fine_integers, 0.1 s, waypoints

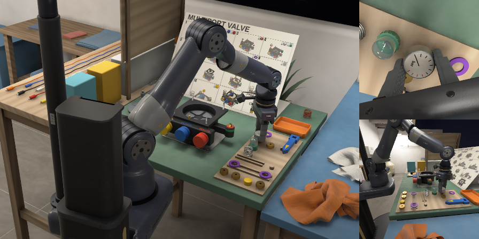R 489 -315 43, 0 0 -100, 90 43 -1, 43. Base. Camera -966 -470 870, 84 27 -48, 32 -95 4
48903,-31548,4325,-16703,-26583,86,4264,0,0,0

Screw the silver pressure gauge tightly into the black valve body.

49052,-30565,9726,-16713,-26599,-37,3676,-15,9,0
